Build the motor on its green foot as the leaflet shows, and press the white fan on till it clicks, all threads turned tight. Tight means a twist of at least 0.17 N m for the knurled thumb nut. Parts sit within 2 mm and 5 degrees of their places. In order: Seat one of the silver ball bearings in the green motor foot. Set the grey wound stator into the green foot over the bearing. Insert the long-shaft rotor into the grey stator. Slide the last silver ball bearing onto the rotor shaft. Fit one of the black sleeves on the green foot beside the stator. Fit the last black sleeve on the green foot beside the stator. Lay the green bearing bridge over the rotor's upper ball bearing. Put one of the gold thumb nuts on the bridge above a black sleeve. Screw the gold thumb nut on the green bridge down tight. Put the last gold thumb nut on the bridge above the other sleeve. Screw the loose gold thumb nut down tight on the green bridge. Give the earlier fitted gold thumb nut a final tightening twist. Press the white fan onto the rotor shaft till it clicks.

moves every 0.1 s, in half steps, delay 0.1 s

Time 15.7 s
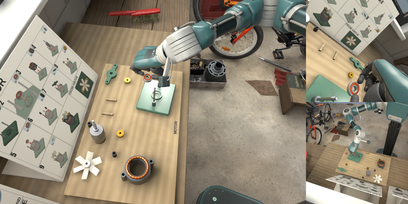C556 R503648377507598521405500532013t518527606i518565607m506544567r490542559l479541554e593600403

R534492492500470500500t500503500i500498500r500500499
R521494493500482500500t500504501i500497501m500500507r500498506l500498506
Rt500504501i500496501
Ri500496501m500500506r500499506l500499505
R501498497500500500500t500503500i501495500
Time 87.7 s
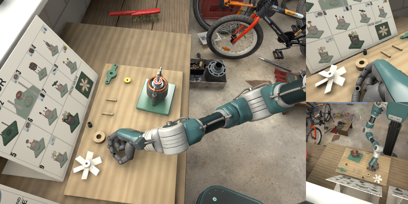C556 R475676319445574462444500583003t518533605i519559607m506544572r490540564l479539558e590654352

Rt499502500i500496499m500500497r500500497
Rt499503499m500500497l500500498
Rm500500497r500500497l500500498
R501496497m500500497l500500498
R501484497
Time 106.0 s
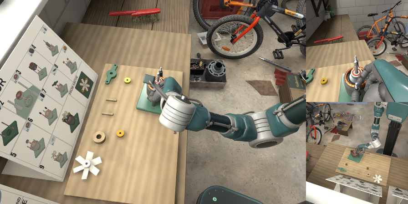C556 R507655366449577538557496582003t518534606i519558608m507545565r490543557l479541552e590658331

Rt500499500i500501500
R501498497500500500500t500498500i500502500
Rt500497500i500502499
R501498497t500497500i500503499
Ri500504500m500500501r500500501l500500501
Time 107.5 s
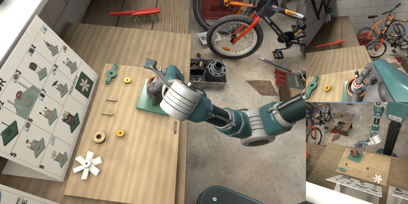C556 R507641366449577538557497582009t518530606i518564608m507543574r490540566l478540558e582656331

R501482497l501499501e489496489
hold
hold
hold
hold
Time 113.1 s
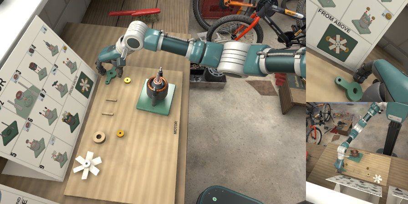C556 R466674403500600500404500527051t515514624i524579625m506579625r490540566l479539560e570629375

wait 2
R503502497t500504500i500497500m500498500
R503500497t500506500i500495500m500495500
hold
R502500499i500495500m500495500
Rt500505500i500495500m500496500
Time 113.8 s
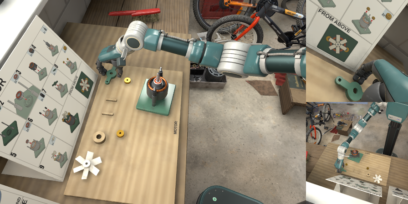C556 R467674403500600500404500527045t515515625i524576625m506575625r490540566l479539560e569629375

Rt500505500i500495500m500496500
Rt500505500i500495500m500496500
Rt500506500i500495500m500495500
Rt500506500i500494500m500495500
Rt500507500i500494500m500495500
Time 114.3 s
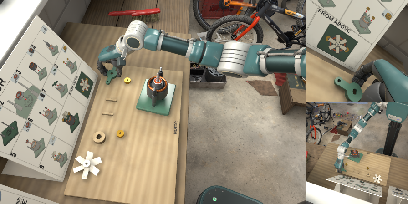C556 R467674403500600500404500527037t515517625i524569626m506569625r490540566l479539560e569629375

Rt500506499i500498500m500499500
Rt500511498i499498499m500498499r500500498l500500499
Rt501516497i499496498m500497498r500500497l501500497
Rm500496498
Rt501515497i499493498m500494498r500500497
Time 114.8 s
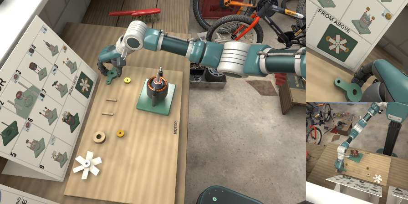C556 R467674403500600500404500527034t515518625i524567626m506568625r490540565l479539558e569629375

Rr500500497l501500497
hold
Rr500500497
Rr500500497l500500498
hold
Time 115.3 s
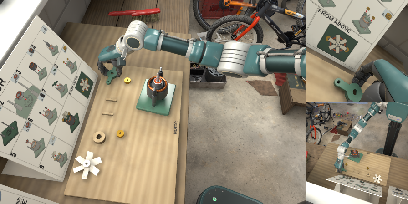C556 R467674403500600500404500527033t515519625i524567625m506567625r491540560l479539554e569629375

R501498497
R501482497r499501498l500501498
R505462496t501513498i500495499m500495499
R517436488t501511498
R535420476r500502499l500501499
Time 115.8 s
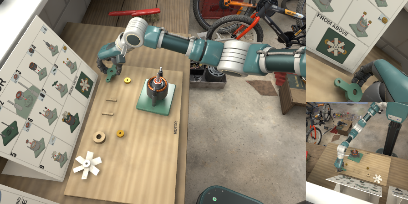C556 R467670403500600500404500527033t515519624i524567625m506568625r490541557l479540552e570628376

R557418460e549504529
R572426450t501513498i499494499m500494498l500501500
R579432445497500499500t501514498i499493499m500493498r500501499l500501500
R580432444
R580432444m500493497
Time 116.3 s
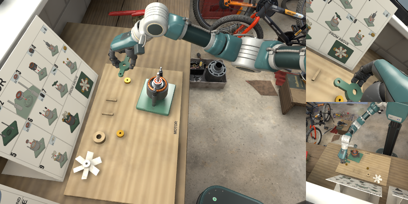C556 R483650393499600500404499528033t515520625i524567626m506568626r490543556l478542551e583631382

R580432444t502514498
R580432444
R579436445
R572452450
R562476456
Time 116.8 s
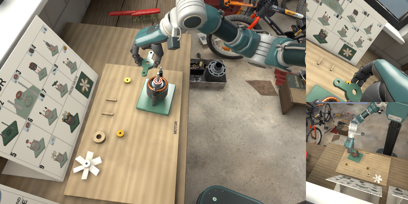C556 R503634380499600500404499528033t516519625i524567626m507568625r490543556l478542551e594631387

R538506473
R516524487
R503522497
hold
hold
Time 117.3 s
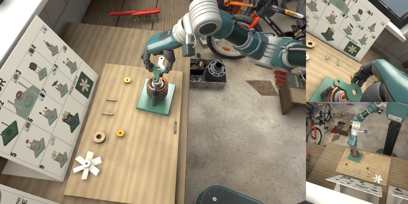C556 R509636375499600500404500528033t516519625i524567626m507568625r490543556l478542551e600632387

hold
R501500497
R503504501497500503500
R502508504493500505500
R503510503493500505500
R502510499t501512498i498494498m499495498
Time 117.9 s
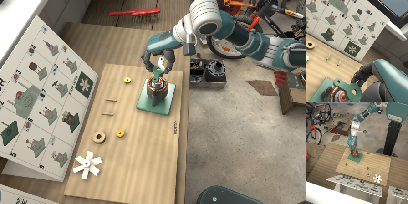C556 R509637376497600497404498528033t516519625i524567626m507568625r490543556l478542551e602633387

R501510497t501510498i499495498m499496499
R501508497
R501506497
R501506497
R501508497
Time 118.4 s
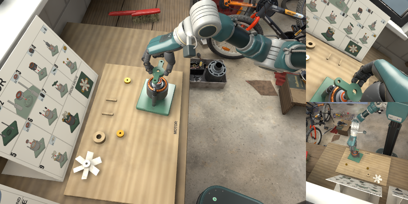C556 R509640376497600496404498528033t516519625i524567625m506568625r490543556l478542551e604634386

R500510496
R500510496
R501510497
R501510497
R501510497
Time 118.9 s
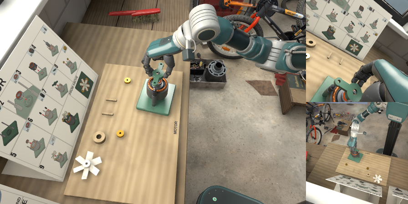C556 R509643376497600496404498527033t516519625i524567625m506568625r490543556l478542551e605635385

R501508497
R501508497
R501508497
R501508497
R501510497
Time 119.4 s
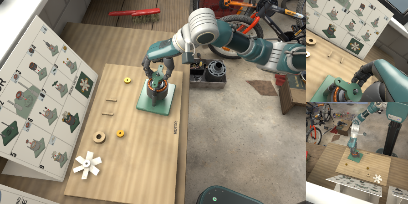C556 R509645376497600496404498527033t516519625i524567625m506568625r490543556l478542551e606636385

R501510497
R500510496
R500510496
R501512497
R501510497
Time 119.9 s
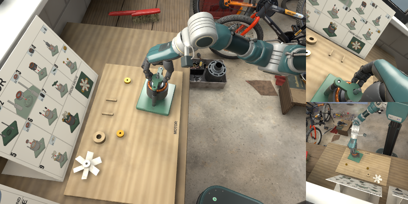C556 R509648376497600496404498527033t516519625i524567625m506568625r490543556l478542551e607637384

R501510497
R501508497
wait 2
Rt500508499i499496499
Rt500503500i500499500m500499500
Rt500499500i500501500m500501500
Rt500499500i500501500m500502500
Rt500498500i500502500m500502500
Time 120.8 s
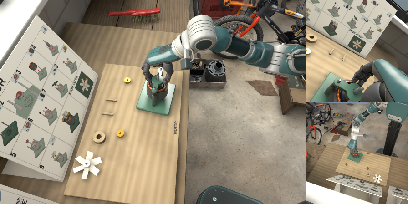C556 R509650376497600496404498527036t516518625i524568625m506569625r490543556l478542551e608637384

Rt500498500i500503500m500503500
Rt500495500i500507500m500507500r500499501l500499501
Rt500497500i500508500m500507500r500497503
Rt499500500r500498506l501498505
Rr500499504l501499503
Rr500500503l501499506
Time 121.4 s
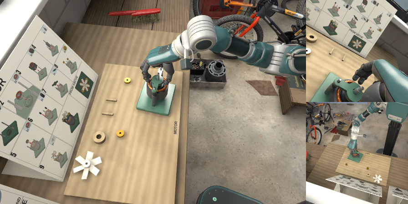C556 R509650376497600496404498527048t516514625i524577626m506577625r490540559l478541553e609637383

Rt500501500r500500502
Ri499500500l500499504
Rr500500502l500500502
Rr500500502
R501496497r500500502
R501484497r500500502
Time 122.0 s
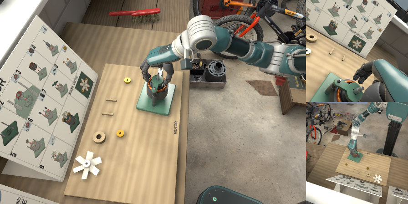C556 R509650376497600496404498527047t515516625i523578626m506577625r490540564l478539559e609637383

R501470497
R501452497
R501442497
R501444497
R501458497
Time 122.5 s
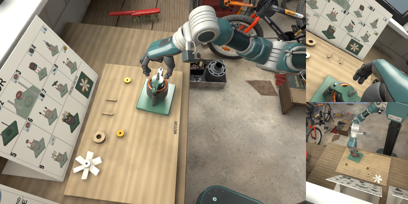C556 R509642376497600496404498527047t515516625i523578626m506577625r490540566l479539559e605635386

R501476497
hold
hold
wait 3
Rt500497500i500504501m500496498
Rt500489501i497513501m499480487
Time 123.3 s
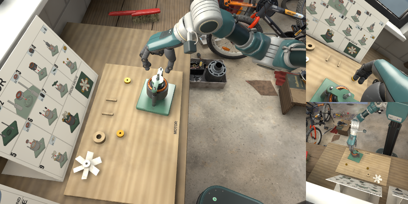C556 R509636376497600496404498528047t515516625i523578626m506577625r490540566l479539559e602633387

Rt500479500i495522500m499472471
Rt500476498i494523497m500472458
Rt500482498i494515497m501485463
Ri498507498m500495478
Ri498502499m501499492
